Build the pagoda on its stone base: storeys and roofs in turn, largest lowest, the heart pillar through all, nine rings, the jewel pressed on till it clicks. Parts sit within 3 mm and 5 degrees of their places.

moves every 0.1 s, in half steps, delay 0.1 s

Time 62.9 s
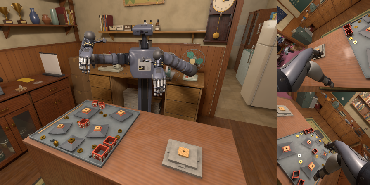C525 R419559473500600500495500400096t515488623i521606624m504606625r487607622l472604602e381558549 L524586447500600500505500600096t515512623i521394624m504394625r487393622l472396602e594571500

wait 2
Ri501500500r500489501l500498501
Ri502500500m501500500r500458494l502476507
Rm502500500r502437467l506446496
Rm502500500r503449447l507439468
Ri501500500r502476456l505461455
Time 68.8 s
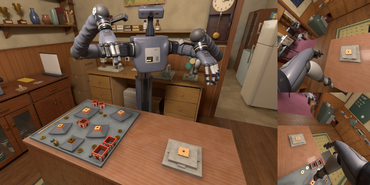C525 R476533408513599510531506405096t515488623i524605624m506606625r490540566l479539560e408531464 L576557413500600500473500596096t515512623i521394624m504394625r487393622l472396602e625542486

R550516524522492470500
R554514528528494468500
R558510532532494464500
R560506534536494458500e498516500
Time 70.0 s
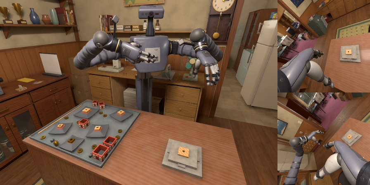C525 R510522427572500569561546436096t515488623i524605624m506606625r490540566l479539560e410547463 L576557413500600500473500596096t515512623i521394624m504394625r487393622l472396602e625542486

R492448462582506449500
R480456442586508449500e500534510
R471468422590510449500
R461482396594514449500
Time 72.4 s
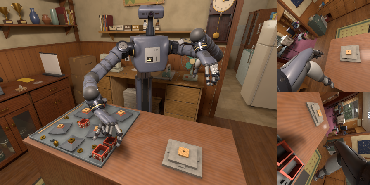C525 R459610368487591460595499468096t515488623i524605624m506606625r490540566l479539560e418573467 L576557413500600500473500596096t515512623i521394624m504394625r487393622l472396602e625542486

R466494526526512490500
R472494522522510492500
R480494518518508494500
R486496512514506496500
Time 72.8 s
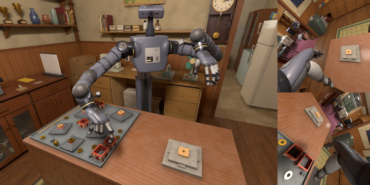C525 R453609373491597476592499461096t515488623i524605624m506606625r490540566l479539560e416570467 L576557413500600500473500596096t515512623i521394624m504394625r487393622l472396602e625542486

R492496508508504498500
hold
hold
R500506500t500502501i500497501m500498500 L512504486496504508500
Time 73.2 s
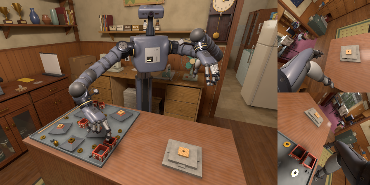C525 R452609374491598481591500459096t515488623i524605624m506606625r490540566l479539560e416570467 L576557413500600500473500596096t515512623i521394624m504394625r487393622l472396602e625542486

R500514500t500510501i500487501m500490500 L526512468490508518500
R502520500t500511501i500485501m500488500 L540518452488512526500
R502524500t500514501i500489500m500488500 L548520442486516530500
R500528500t500505501i500501500m500498500 L552522434482518534500
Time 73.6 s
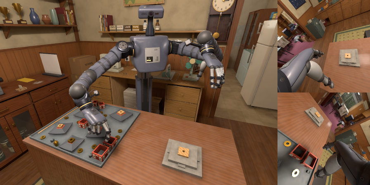C525 R452613374491598481591500459078t515500624i524591626m506594625r490540566l479539560e417571467 L583561403482598493482504598096t515512623i521394624m504394625r487393622l472396602e630549491

R500532500t500521500i499492500m500490499r500500498l500500498 L556526428478518538500
R500534500500498500500t500502500i500499500m500498500r500500499l500500499 L559528424478518540500
R500534500t501518499i500490500m500490499r500500498l500500498 L561528424480518540500
R500528500t500493499i501502499m500501500r500500501l500500501 L556526428480516536500
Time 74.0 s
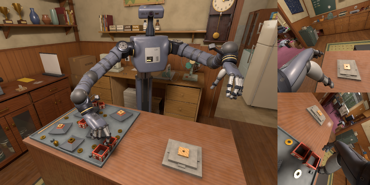C525 R451619374492598481592500460062t515511625i523587626m506589625r490540565l479539559e418574468 L594565389456589484492514599096t515512623i521394624m504394625r487393622l472396602e629558492

R500524500m500501500 L550524436480514532500
R500520500i500504500 L538518448484512528500
R500514500i500502500 L528514460488508520500
R498508502 L512508478494504510500
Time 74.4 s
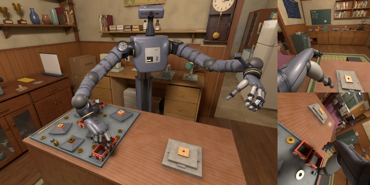C525 R452624374492598481592500460068t515506624i524589625m506589625r490540566l479539560e419576468 L603570376435574479498525597096t515512623i521394624m504394625r487393622l472396602e619555484

L502502494
R500498502 L500498502498500500500
L502500502
hold
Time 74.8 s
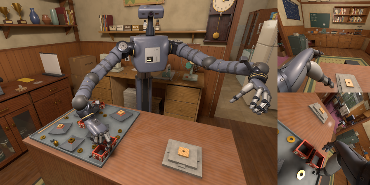C525 R452625375492598481592500460069t515505624i524589625m506589625r490540566l479539560e419576468 L604570374433571478498528596096t515512623i521394624m504394625r487393622l472396602e618554483

hold
R500512498
R500524496
R500532496
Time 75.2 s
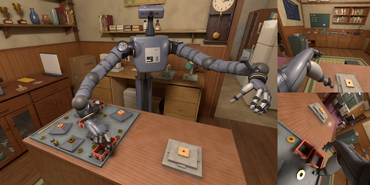C525 R451628374492598481592500460069t515505624i524589625m506589625r490540566l479539560e420577467 L604570374433571478498528596096t515512623i521394624m504394625r487393622l472396602e618554483

R500534496500502500500
R500528498
R500520502
hold
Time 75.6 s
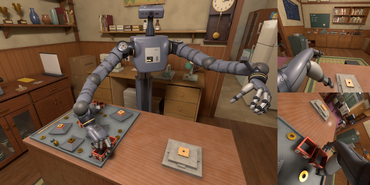C525 R452633374492598481591500459069t515505624i524589625m506589625r490540566l479539560e423579467 L604570374433571478498528596096t515512623i521394624m504394625r487393622l472396602e618554483

hold
hold
hold
Rt500505500i500495500m500496500
R500500500t500511500i500488500m500488500
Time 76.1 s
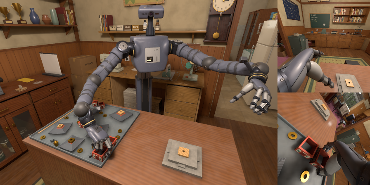C525 R451634374491598481591500459064t515507624i524586625m506587625r490540566l479539560e423579467 L604570374433571478498528596096t515512623i521394624m504394625r487393622l472396602e618554483

Rt500506500i500497500m500497500r500500499
Ri500498500m500498500r500501500
Rt500506500i499497500m500498500
Rt501513499i499492500m500492499r500500498l500500497
Rt501521497i499488499m500489498r500500497l501500497
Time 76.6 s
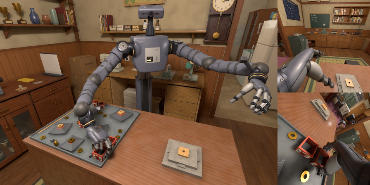C525 R451634374491598481591500459056t515511624i523582625m506583625r490541566l479539559e423579467 L604570374433571478498528596096t515512623i521394624m504394625r487393622l472396602e618554483

hold
R500496500t501521497i499488499m500490498r500500497l501501497
R502480500r500500497
R506460500e486484498
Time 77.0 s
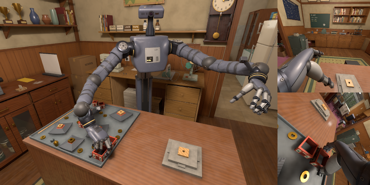C525 R452632374491598481591500459055t515512624i524582625m506582625r490540561l479540555e422578467 L604570374433571478498528596096t515512623i521394624m504394625r487393622l472396602e618554483

R524446500r500500497l500500498e488480494
R548442500e498486490
R582448499500498500500e514492482
R608460497r500501498l500501498
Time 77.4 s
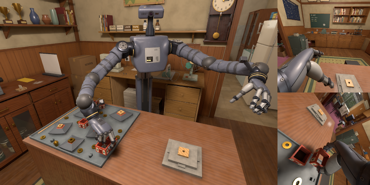C525 R466620373492598481592500460055t515512624i524581625m506582625r490540559l479540553e422575465 L604570374433571478498528596096t515512623i521394624m504394625r487393622l472396602e618554483

R622472495500498500500
R626484495
R628492497500498500500r499501499l500501499
R628496497
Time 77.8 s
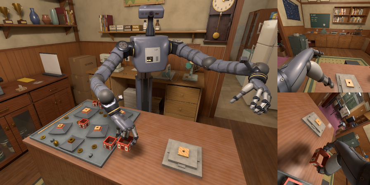C525 R490617373491598481592500461055t515512624i524581625m506582625r490541557l478541551e434577458 L604570374433571478498528596096t515512623i521394624m504394625r487393622l472396602e618554483

R628502497500498498500
R626506495r500501499
R626510497500498500500
R626512497
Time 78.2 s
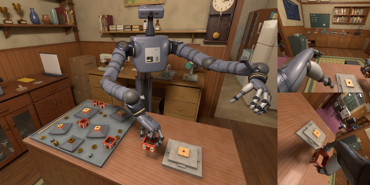C525 R522618372492598482593500462055t515512624i524582625m506582625r490542556l478542551e454577452 L604570374433571478498528596096t515512623i521394624m504394625r487393622l472396602e618554483

R622514497498498500500
R614514497
R598514497
R578512499
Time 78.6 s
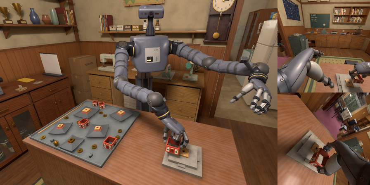C525 R546622371492598481593500463055t515512624i524582625m506582625r490542556l478542551e475574449 L604570374433571478498528596096t515512623i521394624m504394625r487393622l472396602e618554483

R552512500
R532512500
R514508498500498498500
R504502500
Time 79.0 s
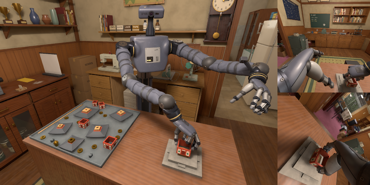C525 R552624371493598481593500463055t515512624i524581625m506582625r490542556l478542551e484572449 L604570374433571478498528596096t515512623i521394624m504394625r487393622l472396602e618554483

hold
hold
R498500500
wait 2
R498502500500502500500
R498506502
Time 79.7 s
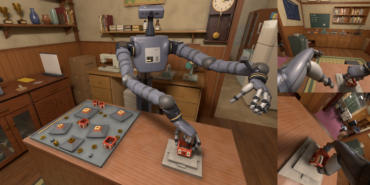C525 R552624371493598481593500463055t515512624i524581625m506582625r490542556l478542551e484572449 L604570374433571478498528596096t515512623i521394624m504394625r487393622l472396602e618554483

R500508502500502500500
R500508500
R500508500
R500508500
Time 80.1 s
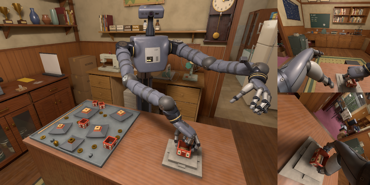C525 R552626371493598481593500462055t515512624i524581625m506582625r490542556l478542551e485572450 L604570374433571478498528596096t515512623i521394624m504394625r487393622l472396602e618554483

R500508500
R500508500
R500510500
R500508500
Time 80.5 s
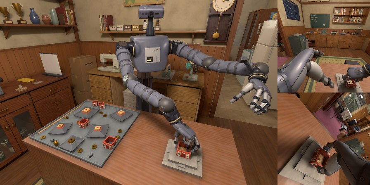C525 R552628371493598481593500462055t515512624i524581625m506582625r490542556l478542551e485573450 L604570374433571478498528596096t515512623i521394624m504394625r487393622l472396602e618554483

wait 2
R500500500t502516498i500492499m499492499
R500498500t501505500i500497500m500497500
Rt500499500i500501500m500501500
R498494500t500498500i500502500m500502500
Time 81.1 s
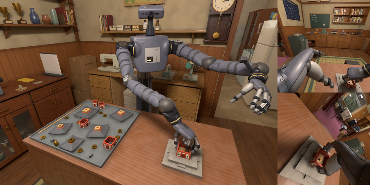C525 R552628371493598481593500462058t515510624i524583625m506583625r490542556l478542551e485573450 L604570374433571478498528596096t515512623i521394624m504394625r487393622l472396602e618554483

R498478502t500497500i500503500m500503500
R494462504t500496500i500504500m500504500
R478458512500502500500t500495500i500505500m500505500r500500503l500498504e452506494
R458464526502508500500i500504500r500499504l500499503e426518499
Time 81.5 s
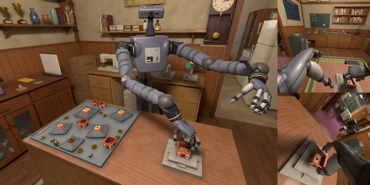C525 R550621372492598481592500462065t515506624i524587625m506587625r490542557l478541552e479573449 L604570374433571478498528596096t515512623i521394624m504394625r487393622l472396602e618554483

R436472542502516498500r500498507l501498506
R420478551502522496500r500499504l500500503
R408484559502528496500r500501503l500500503
R402490563502532496500r500500502l500500502
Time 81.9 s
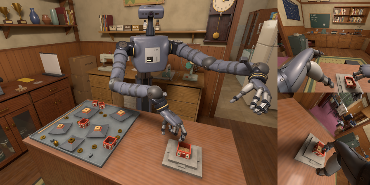C525 R533616383492598483585498447070t515504624i524589625m506589625r490541563l478540557e456581454 L604570374433571478498528596096t515512623i521394624m504394625r487393622l472396602e618554483

R398496565504532496500r500499503
R398498565504532496500
R398500563504532496500l501500501
R396504565504532496500
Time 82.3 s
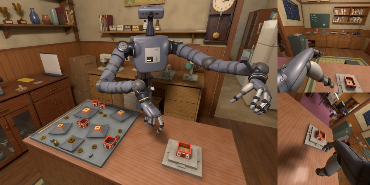C525 R510615398492599487569496428070t515504624i524589625m506589625r490540566l478540559e433586466 L604570374433571478498528596096t515512623i521394624m504394625r487393622l472396602e618554483

R396506565502532496500
R396506563502532496500l500499501
R396506563504532496500
R396508565504532496500
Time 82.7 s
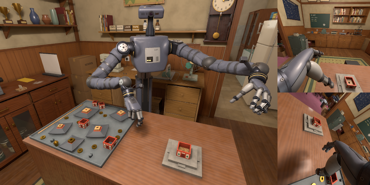C525 R484617414493599491547495412070t515504624i524589625m506589625r490540566l479539560e412583482 L604570374433571478498528596096t515512623i521394624m504394625r487393622l472396602e618554483

R396510563504532496500
R398510563504532496500
R410508555502528498500e430402558
R424506547502524498500e442368528
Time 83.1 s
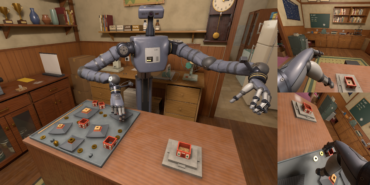C525 R463619427494600494526495403070t515504624i524589625m506589625r490540566l479539560e394565498 L604570374433571478498528596096t515512623i521394624m504394625r487393622l472396602e618554483

R430506542502522498500e460328494
R440508538502520498500e486314466
R446506536502518498500e512340460
R444504536502518498500
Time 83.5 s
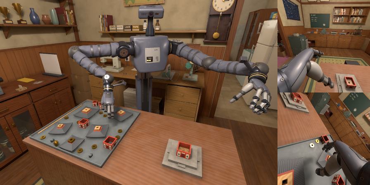C525 R449620435494600495512496401070t515504624i524589625m506589625r490540566l479539560e390528493 L604571374433571478498528596096t515512623i521394624m504394625r487393622l472396602e618555483

R432506542502520498500
R414510553502526496500
R400510561502532496500
R396512567504534496500
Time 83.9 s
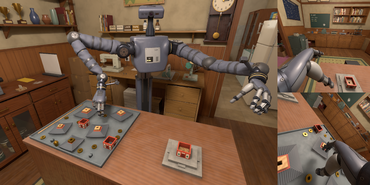C525 R433622446496600497494497400070t515504624i524589625m506589625r490540566l479539560e393510496 L604570374433571478498528596096t515512623i521394624m504394625r487393622l472396602e618555483

R398514567504532496500
R402514563502532496500e504470526
R410512557502528498500
R424512549502522498500
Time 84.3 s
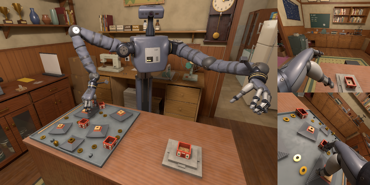C525 R409625461499600499469499405070t515504624i524589625m506589625r490540566l479539560e394503502 L604570374433571478498528596096t515512623i521394624m504394625r487393622l472396602e618554483

R440508538502516498500
R456506530
R472504520
R488502508
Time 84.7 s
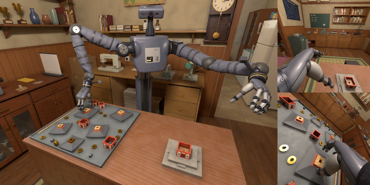C525 R400626466500600500465500406070t515504624i524589625m506589625r490540566l479539560e394502506 L604570374433571478498528596096t515512623i521394624m504394625r487393622l472396602e618554483

hold
R500500500
hold
R500504500
R500514500
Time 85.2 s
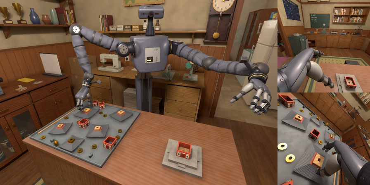C525 R400626466500600500465500406070t515504624i524589625m506589625r490540566l479539560e393502506 L604570374433571478498528596096t515512623i521394624m504394625r487393622l472396602e618554483

R500522500
R500524500500502500500
R500522500
R500518500
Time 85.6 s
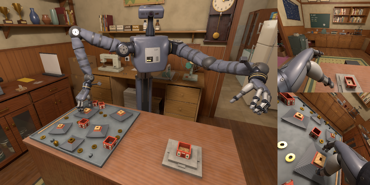C525 R400631466500600500464500407070t515504624i524589625m506589625r490540566l479539560e392508505 L604570374433571478498528596096t515512623i521394624m504394625r487393622l472396602e618554483

R500510500
hold
hold
R500500500t500504500i500497500m500497500
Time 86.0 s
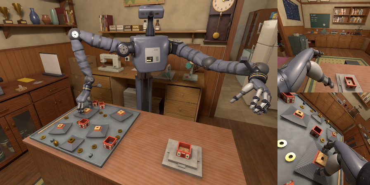C525 R400633466500600500464500407070t515504624i524589625m506589625r490540566l479539560e391509504 L604570374433571478498528596096t515512623i521394624m504394625r487393622l472396602e618554483

Rt500512500i500489500m500488500
Rt500512500i500488500m500488500
Rt500511500i500488500m500488500
Rt500510500i500489500m500489500
Rt500509500i500495500m500495500
